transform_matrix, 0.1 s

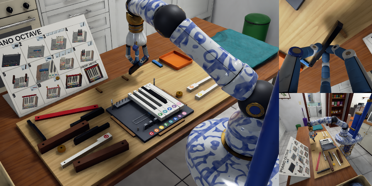R 638 -27 99, 1 -1 -100, 95 31 0, 8, tips 0 -17 147, 6 6 146, -9 6 145. Base. Camera -248 689 765, 62 -51 -59, -64 -76 -2
matrix: -0.308 0.951 0.007 0.638 0.951 0.308 -0.008 -0.027 -0.010 0.004 -1.000 0.099; gripper: 0.008; thumb: 0.000 -0.017 0.147; index: 0.006 0.006 0.146; middle: -0.009 0.006 0.145
base: 0.000 0.000 0.000

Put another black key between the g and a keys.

matrix: -0.600 0.800 -0.003 0.587 0.799 0.600 -0.023 0.000 -0.017 -0.016 -1.000 0.111; gripper: 0.000; thumb: 0.000 -0.010 0.143; index: 0.001 -0.001 0.143; middle: -0.006 0.003 0.143
